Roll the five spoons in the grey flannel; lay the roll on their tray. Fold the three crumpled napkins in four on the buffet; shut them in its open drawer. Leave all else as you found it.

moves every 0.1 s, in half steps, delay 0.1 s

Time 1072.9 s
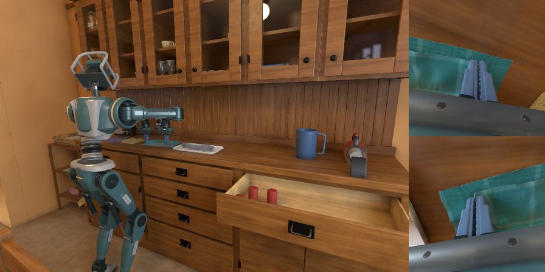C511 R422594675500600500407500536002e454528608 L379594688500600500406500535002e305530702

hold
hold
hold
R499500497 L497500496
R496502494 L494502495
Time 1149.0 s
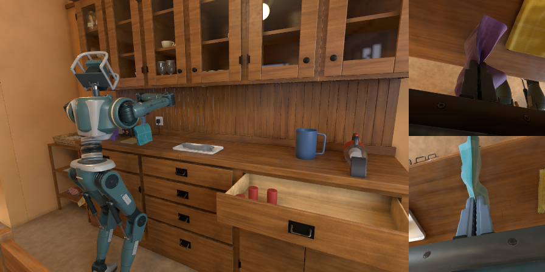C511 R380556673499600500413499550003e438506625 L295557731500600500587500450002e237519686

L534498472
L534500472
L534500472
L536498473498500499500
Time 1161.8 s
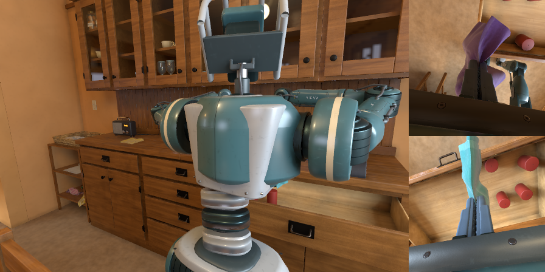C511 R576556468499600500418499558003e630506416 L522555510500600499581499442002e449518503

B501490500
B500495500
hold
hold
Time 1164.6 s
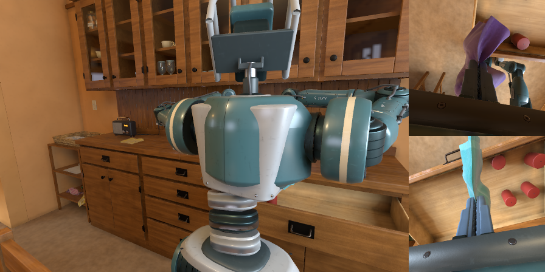C511 R582557466499600500418499557003e634506413 L525555508500600499581499442002e453518501

R548518506499498497500 L479498510
R556522508499496497500 L476500512
R566526511499494497500 L472500515
R571526511499494497500 L471498517
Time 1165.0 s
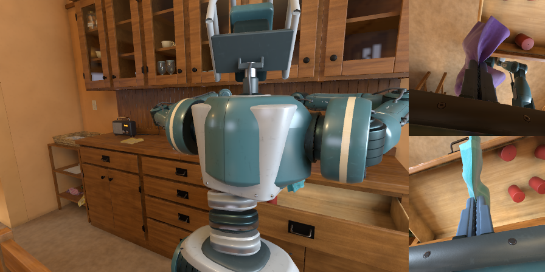C511 R593561468501600499416501555003e638509409 L521555510500600499581499442002e449519499

R573528510497496496500 L469498518
R575528511497496496500 L469498518
R571526511499496497500 L470498516
R566526511499496497500 L472498515
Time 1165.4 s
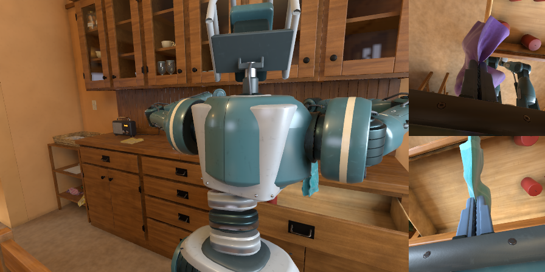C511 R609567470503600498415504552003e641512405 L514554514500600499581499442002e444519496

R557526506499496497500 L476498512
R547528501499496497500 L479500512
R539538493498498495500 L479500510
R538550488496500494500 L478500509
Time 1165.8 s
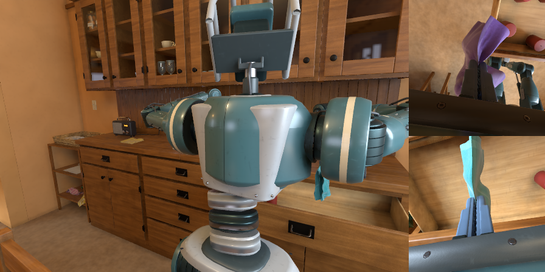C511 R621573471505600497413506549003e643515402 L509554517500600499581499442002e440519494

R539558484496500494500 L477500511
R543562481496500494500 L476500512
R544564480497500492500 L476500512
R543564481497500492500 L474500512
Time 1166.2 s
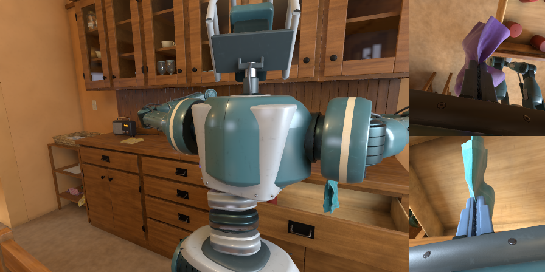C511 R630586467510599494414512549003e645520399 L504554519500600499581499442002e437520492

R540562482496500494500 L474500512
R538556483496502494500 L479500512
R532554485496502491500 L487500509
R523550489493500487500 L494500504
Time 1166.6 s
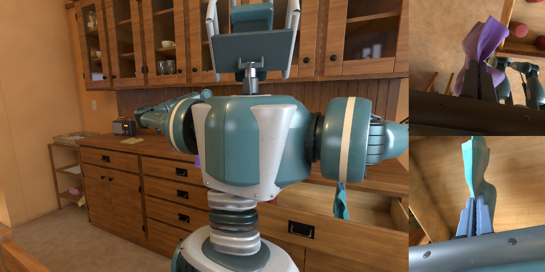C511 R638599463515598491415518549003e646526397 L499554522500600499581499442002e434520489

R516546490493500487500
R513538493493500487500
R503524499493500483500
R493514505488500479500
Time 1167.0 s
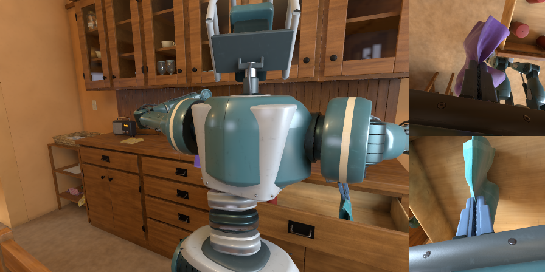C511 R642608461524596486417528548003e645530399 L498554522500600499582499442002e434520489

R485508508487500478500
R481508511488500479500
R472508515493500487500
R461510520
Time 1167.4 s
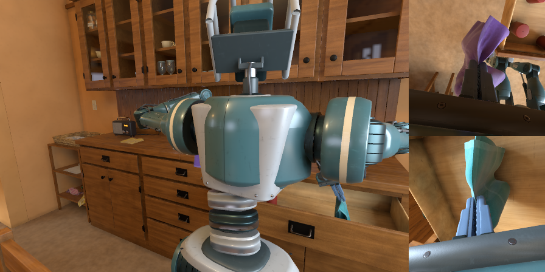C511 R638610463539589478422545544003e639532408 L498554522500600499581499442002e434520489

R456510525
R453510526
R453512526
R454514524
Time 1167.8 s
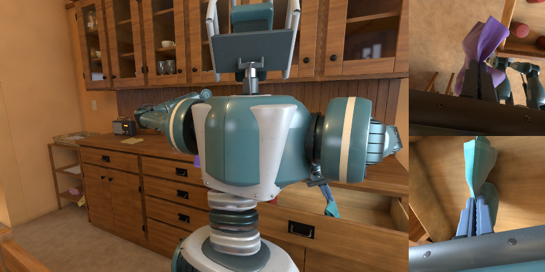C511 R629613468539589477423545544003e632534415 L498554522500600499581499442002e434520489

R454516524
R455516527
R455518527
R456522525502500501500
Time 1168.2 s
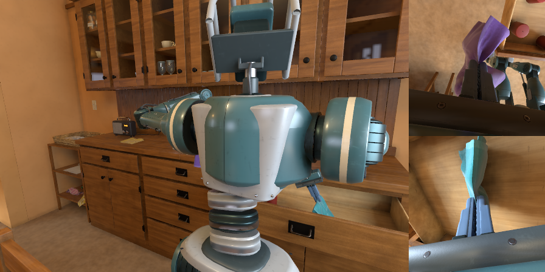C511 R619616474539589477423545544003e625537422 L498554522500600499581499442002e434520489

R456524525503500504500
R457526523504500504500
R459528524504500506500
R459530524504500506500
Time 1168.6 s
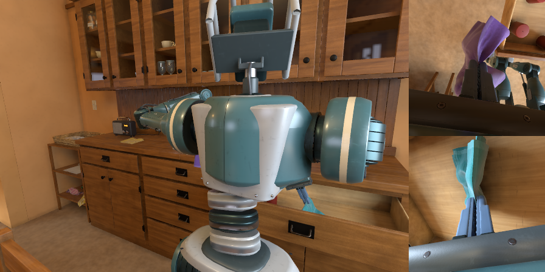C511 R609621479537591479422543545003e616541426 L498554522500600499581499442002e434520489

R459532524504500509500
R459534524508498511500
R460536522510500516500
R460538522512500520500
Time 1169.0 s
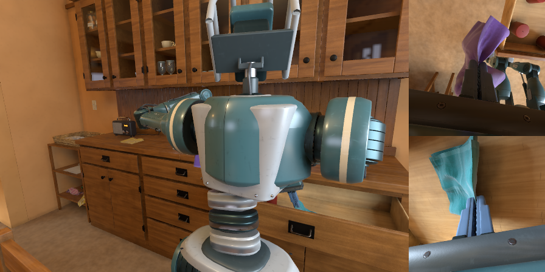C511 R600629484530594483418535546003e608546429 L498554522500600499581499442002e434520489

R460538522513500522500
R459536524512500524500
R462530521513500522500
R469526518514500521500
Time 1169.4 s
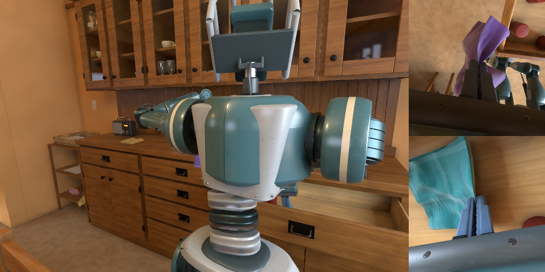C511 R592637489514599492414516549003e605551428 L498554522500600499581499442002e434520489

R478518513510500516500
R487510509505500512500
R491504504
hold
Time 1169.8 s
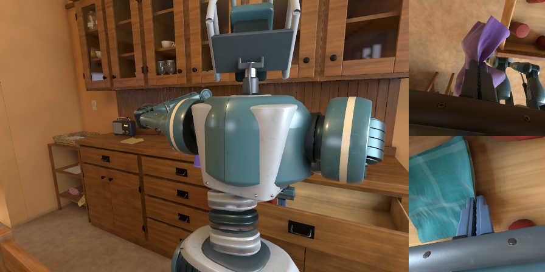C511 R587640492503600498413504550003e605554427 L498554522500600499581499442002e434520489

hold
hold
hold
hold
R500500500500500500510
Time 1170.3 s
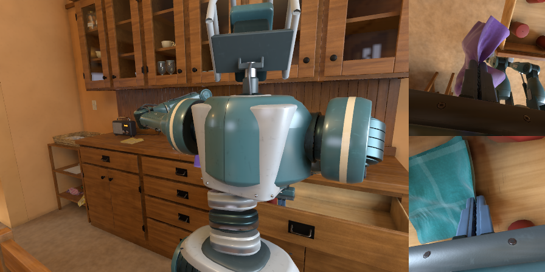C511 R587640492503600498413504550003e604554427 L498554522500600499581499442002e434520489

R500500500500500500507
hold
hold
R497500501500500500508
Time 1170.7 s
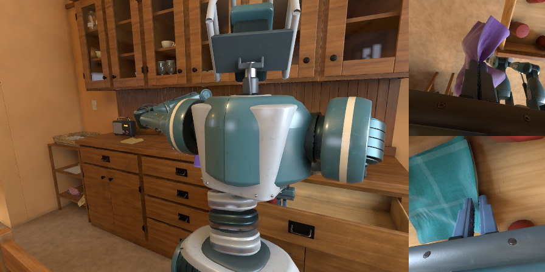C511 R587640492503600498413504550009e604554427 L498554522500600499581499442002e434520489

R494500504
R491500504500500500509
R490500506
R489498508
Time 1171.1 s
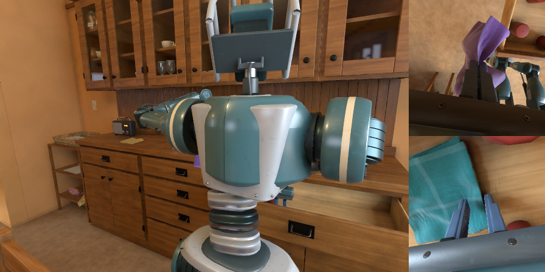C511 R586640493503600498413504550024e603554428 L498554522500600499581499442002e434520489

R485498508
R487496507
R491494504
R494484504500500500503
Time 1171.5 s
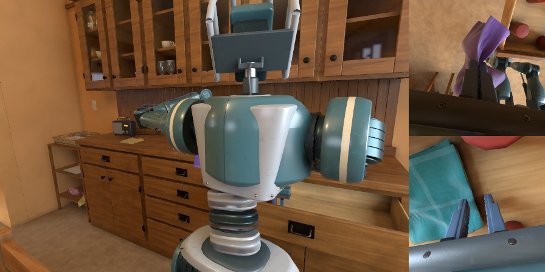C511 R583639494503600498413504550024e600554429 L498554522500600499581499442002e434520489

R497472501
R503460499500500500503
R505446498
R506452496
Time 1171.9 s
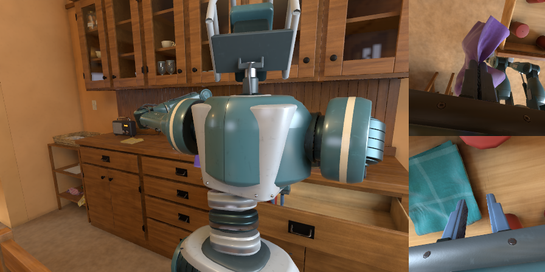C511 R583633494503600498413504550029e603551429 L498554522500600499581499442002e434520489

R504476497
hold
hold
R501494498500500500506
R504488497
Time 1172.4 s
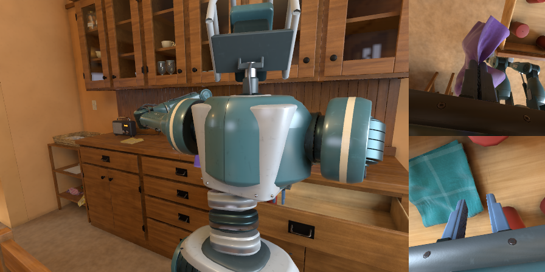C511 R583628494503600498413504550029e607548429 L498554522500600499581499442002e434520489

R511480496
R515472492501500503500
R519460489
R522450487
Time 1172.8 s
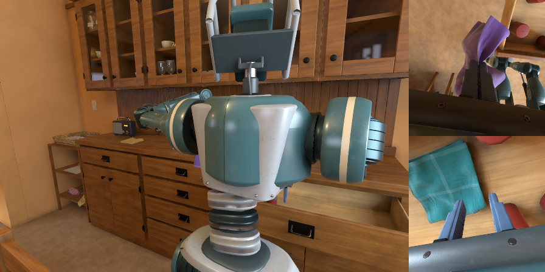C511 R585624493503600499413503550035e611546428 L498554522500600499581499442002e434520489

R525442486
R528438485501502503500
R528440485
R525446486501500503500
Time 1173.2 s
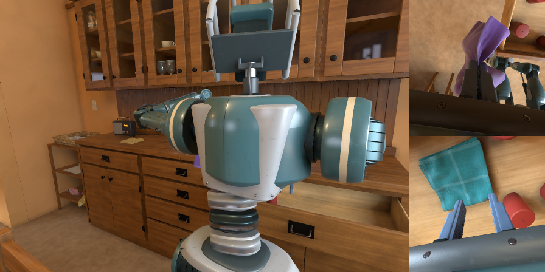C511 R590611490501600499413502550035e621539424 L498554522500600499581499442002e434520489

R520458488
R518466491
R512476495
R506484496
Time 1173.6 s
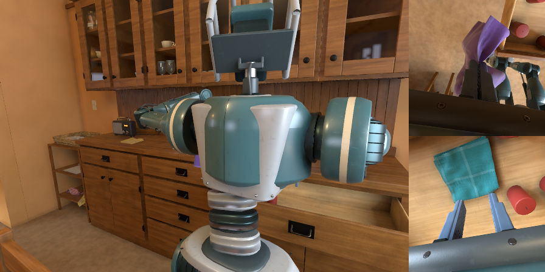C511 R595602487500600500413500550035e627534420 L498554522500600499581499442002e434520489

hold
hold
hold
R502496496500502500508 L501498498
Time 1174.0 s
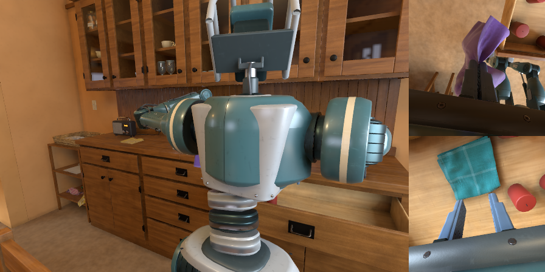C511 R596600487500600500413500550035e628533420 L498554522500600499581499442002e434520489

R503490490 L504496497
R507482481 L507494495
R509476473500502500500 L512494490
R511466465 L515492488
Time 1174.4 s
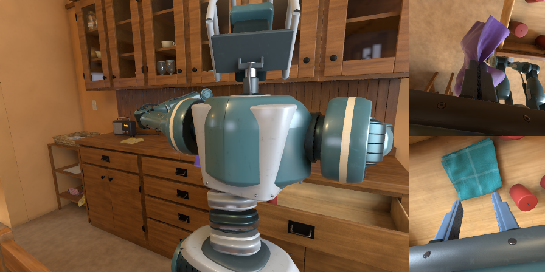C511 R597597484500600500414500551043e630532418 L499553521500600499581499442002e434520489

R512458459500502500500 L518490487
R514452449500504500500 L521488481
R515446443500504500500 L524486479
R516446441500504500500 L523484480502500501500
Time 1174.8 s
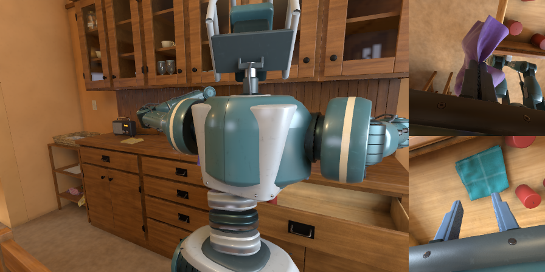C511 R600587474500600500415500553043e637528411 L503551517500600499581499442002e437519491

R515450447499504502500 L522486482
R514462455 L526490479e515490510
R512474463498502499500 L532494476
R513482466498502499500 L545498469
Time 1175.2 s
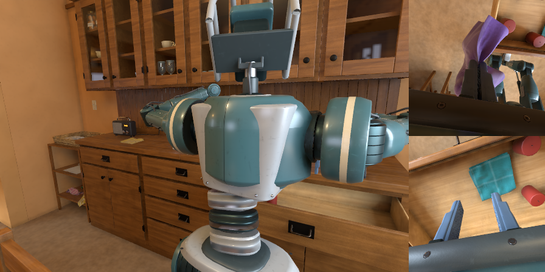C511 R603578463500600501417499555043e644523401 L509548513500600500581500442002e440518493

R514484467500502500500 L556500459
R516484463 L566500453
R516484459500502500500 L573500449
R516484459 L573500447e564488528
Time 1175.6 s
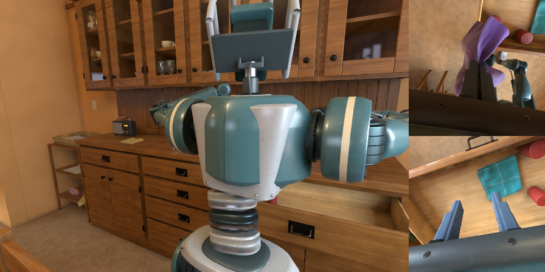C511 R606574456500600501417500556043e648521394 L522548504500600500581500442002e449517499

R518484460 L573500447e572486525
R518484460500502500500 L573500449e576490523
R515484461 L570500450e572480516
R514486464 L563500455e563470509
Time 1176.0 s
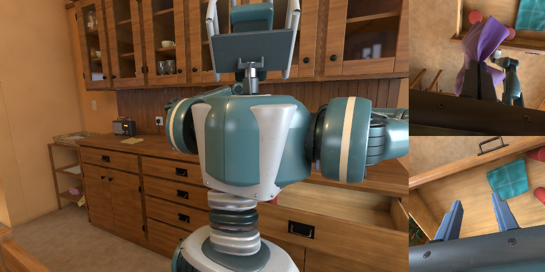C511 R609570447500600501418499557043e651519385 L538548493500600500581500442002e465515504

R513488469497502501500 L553500462e555476505
R511490474 L543500468e547484504
R507494481 L535500475e541494503
R505494487 L524498483e530500502
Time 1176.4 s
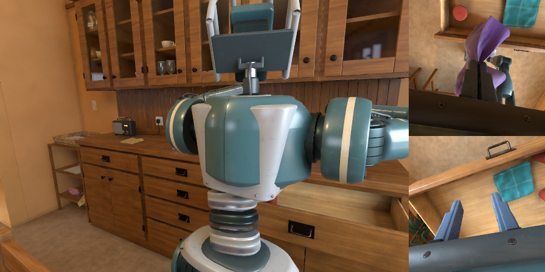C511 R612568440499600500419500558043e653518378 L549548485500600500581500442002e477510506

R504496491 L514500489e518498500
L507500495
L503500499
hold
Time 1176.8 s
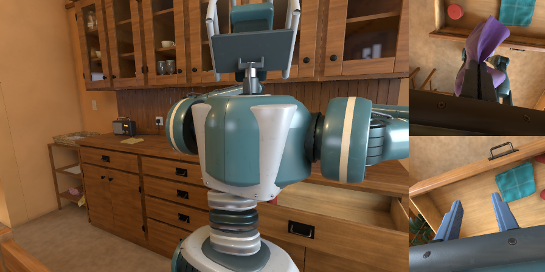C511 R613567439499600500419500558043e653518376 L551548482500600500581500442002e482509506

hold
hold
hold
hold
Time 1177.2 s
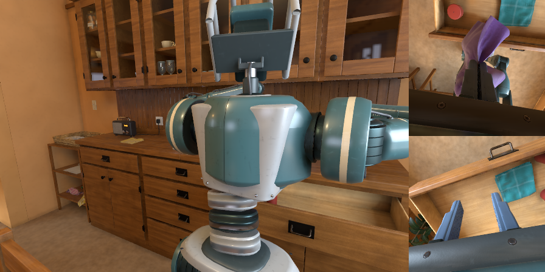C511 R613567439499600500419500558043e653518376 L552548482500600500581500442002e482509506

hold
hold
hold
hold
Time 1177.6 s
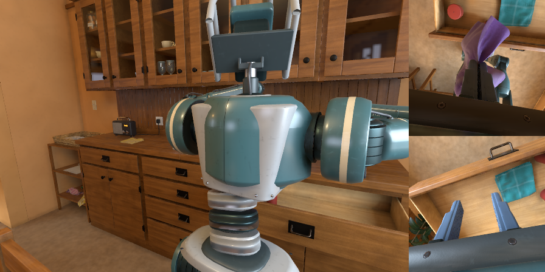C511 R613567439499600500419500558043e653518376 L552548482500600500581500442002e482509506

hold
hold
hold
hold
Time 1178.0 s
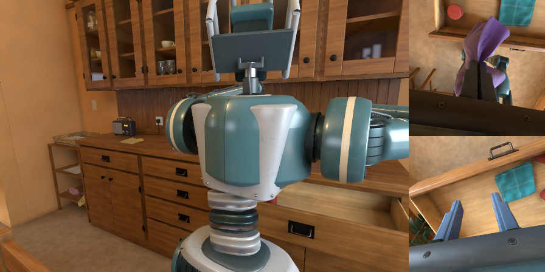C511 R613567439499600500419500558043e653518376 L551548482500600500581500442002e482509506

hold
hold
B500502500
B500505500
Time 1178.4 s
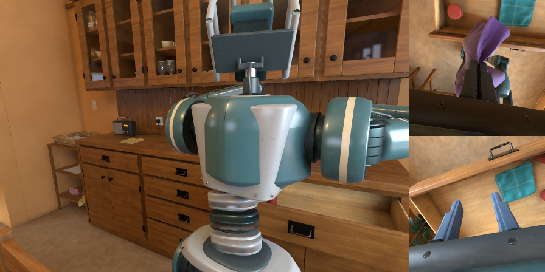C511 R613567439499600500419500558043e653518376 L551548482500600500581500442002e482509506

B500509500
B499513499
B499518499
B499522499
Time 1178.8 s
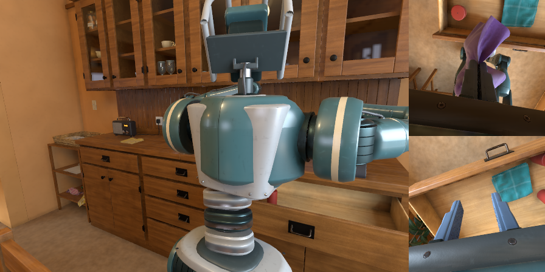C511 R609567441499600500419500558043e650518377 L548548485500600500581500442002e479509508

B499525499
B499528499
B499531499
B498534499
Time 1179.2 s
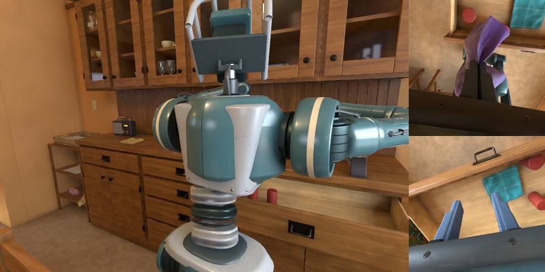C511 R600567447499600500419500559043e641518383 L539548491500600500581500442002e471509514

B498536499
B499537499
B499537499
B498537499
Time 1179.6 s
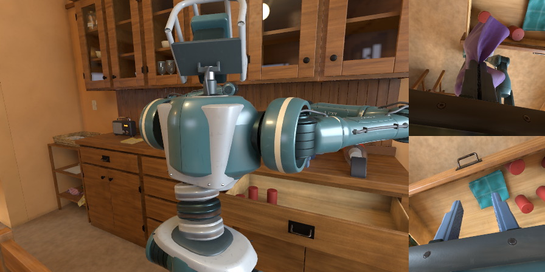C511 R586567456500600500419500559043e628518391 L526548500500600500581500441002e458509523

B498538498
B499537498
B499536499
B499534499
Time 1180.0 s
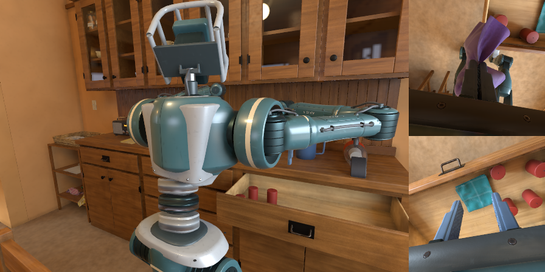C511 R573567464500600500419500559043e615518400 L513548509500600500581500441002e445509532

B498532499
B498529499
B499526499
B499523499
